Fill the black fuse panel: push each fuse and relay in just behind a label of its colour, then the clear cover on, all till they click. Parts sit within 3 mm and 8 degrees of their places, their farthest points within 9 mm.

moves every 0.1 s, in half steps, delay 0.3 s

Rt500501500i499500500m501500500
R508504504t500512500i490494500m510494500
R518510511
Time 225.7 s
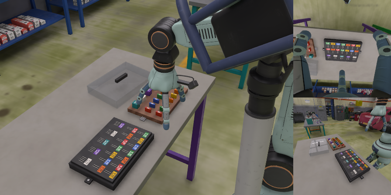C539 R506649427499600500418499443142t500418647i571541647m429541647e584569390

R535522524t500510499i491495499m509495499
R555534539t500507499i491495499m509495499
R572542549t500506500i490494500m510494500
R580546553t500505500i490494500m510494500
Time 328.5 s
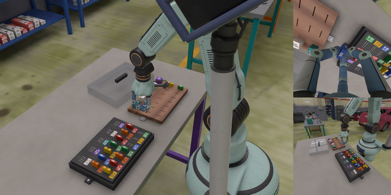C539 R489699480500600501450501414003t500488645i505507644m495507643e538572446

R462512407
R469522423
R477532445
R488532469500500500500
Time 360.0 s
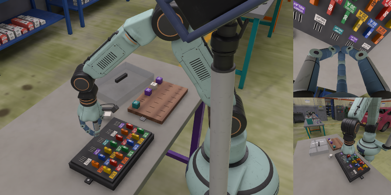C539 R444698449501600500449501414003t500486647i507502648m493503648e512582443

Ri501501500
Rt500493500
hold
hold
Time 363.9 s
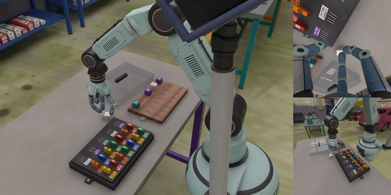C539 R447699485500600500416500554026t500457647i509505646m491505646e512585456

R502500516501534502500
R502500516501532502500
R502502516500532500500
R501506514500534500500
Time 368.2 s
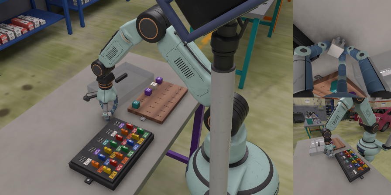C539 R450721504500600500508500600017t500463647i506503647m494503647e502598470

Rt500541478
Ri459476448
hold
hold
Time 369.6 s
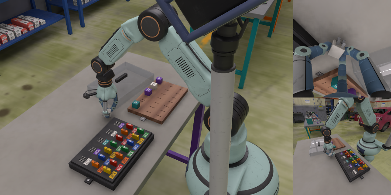C539 R450718504500600500508500600014t500466645i505503646m495503646e504596469

R501468502
R505444504
R514428509500498500500
R532432521500488500500
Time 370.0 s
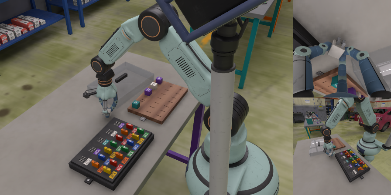C539 R450715504500600500508500600014t500466645i505503646m495503646e505595468

R553448533499476498500
R567472541499472498500
R573490546500472500500
R575500549500472500500
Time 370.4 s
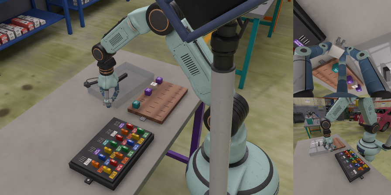C539 R456702507500600500501500600014t500466645i505503646m495503646e514587466

R575500549499472498500
R575500549499470498500
R576500546500470500500
R574500548500472500500
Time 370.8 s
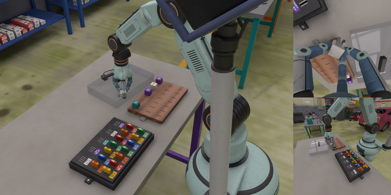C539 R472699517499600500480500598014t500466645i505503646m495503646e521584468

R576500546500472500500
R574500548502472499500
R574500548502472499500
R574500548499470498500
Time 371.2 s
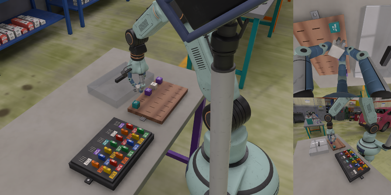C539 R488699528499600499459500591014t500466645i505503646m495503646e528583472

R577500548499470498500
R577500548500472500500
R574500548502472499500
R574500548502472499500
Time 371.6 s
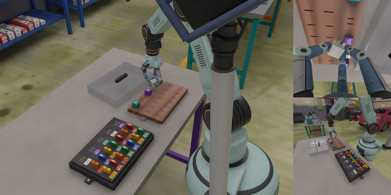C539 R505699539500600499440500580014t500466645i505503646m495503646e533584477

R574504548500472500500t500539479
R570522546500470500500
R560540538502472499500
R538554525502484499500
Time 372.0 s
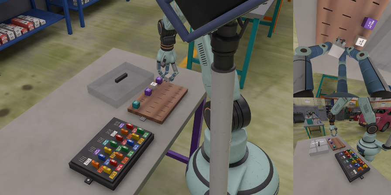C539 R521699549500600500424500565014t500466645i504503646m496503646e539585482

R517560510
R505548504
R501530502
R499512498
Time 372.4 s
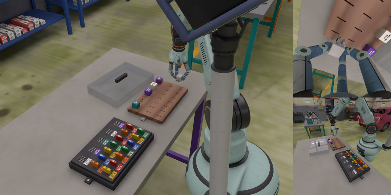C539 R532709556500600500415500553014t500466645i504503646m496503646e541591491

R499504498
hold
hold
R501502502497496507500
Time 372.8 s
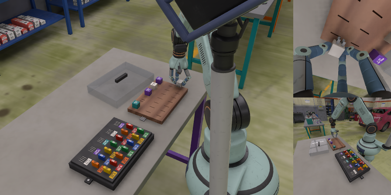C539 R533715556500600500415500553014t500466645i504503646m496503646e541593493

R502504506495492514500
R502502506495494511500
R500500503
hold
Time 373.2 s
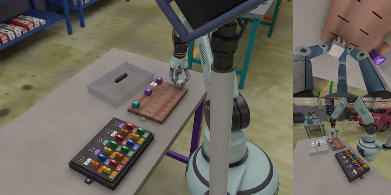C539 R533715557495600498414497550014t500466645i504503646m496503646e542594494

hold
hold
R502502499
R502504499
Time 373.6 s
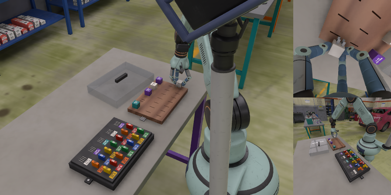C539 R533715557494600497413496550014t500466645i504503646m496503646e543594495

R500506500
R500506500
R500506500
R500500500
hold
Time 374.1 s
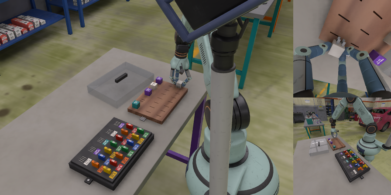C539 R533716557494600497413496550014t500466645i504503646m496503646e543594495

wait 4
Rt500521492i469481470m531481470
Rt500488500i503501500m497501500
Rt500484500i506503501m494503501
Rt500484499i505504501m495504501
Rt500495500
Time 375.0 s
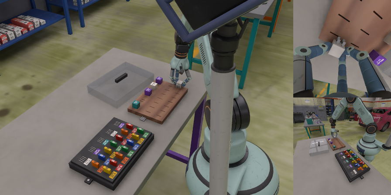C539 R533716557494600497413496550015t500464645i505503646m495503646e543594495

Rt500504501
Rt500508502
hold
hold
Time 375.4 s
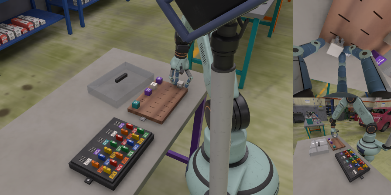C539 R533716557494600497413496550032t500450645i510506647m490506647e543594495

hold
hold
R500486500
R500470500
